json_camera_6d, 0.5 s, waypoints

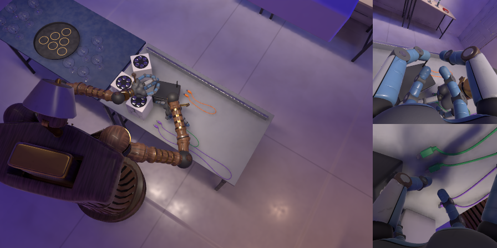R -105 -72 2197, -5 36 93, -61 73 -31, 24, tips 0 -22 179, 146 0 157, 0 22 179, -146 0 157. L -207 -285 1977, 78 -43 45, 38 -24 -89, 34, tips 0 27 179, 27 0 179, 0 -27 179, -27 0 179. Base. Camera 2877, 5 -35 -93
{"right": {"position": [-0.105, -0.072, 2.197], "rotation": [0.794, 0.582, -0.176, -0.605, 0.732, -0.313], "gripper": 0.024, "thumb": [0.000, -0.022, 0.179], "index": [0.146, 0.000, 0.157], "middle": [0.000, 0.022, 0.179], "ring": [-0.146, 0.000, 0.157]}, "left": {"position": [-0.207, -0.285, 1.977], "rotation": [-0.495, -0.868, 0.023, 0.379, -0.240, -0.894], "gripper": 0.034, "thumb": [0.000, 0.027, 0.179], "index": [0.027, 0.000, 0.179], "middle": [0.000, -0.027, 0.179], "ring": [-0.027, 0.000, 0.179]}, "base": [0.000, 0.000, 0.000]}

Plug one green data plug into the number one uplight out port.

{"right": {"position": [-0.105, -0.072, 2.197], "rotation": [0.794, 0.582, -0.175, -0.605, 0.732, -0.314], "gripper": 0.024, "thumb": [0.000, -0.021, 0.179], "index": [0.147, 0.000, 0.157], "middle": [0.000, 0.022, 0.179], "ring": [-0.147, 0.000, 0.157]}, "left": {"position": [-0.222, -0.250, 1.984], "rotation": [-0.389, -0.920, -0.053, 0.430, -0.130, -0.893], "gripper": 0.034, "thumb": [0.000, 0.027, 0.179], "index": [0.027, 0.000, 0.179], "middle": [0.000, -0.027, 0.179], "ring": [-0.026, 0.000, 0.179]}, "base": [0.000, 0.000, 0.001]}
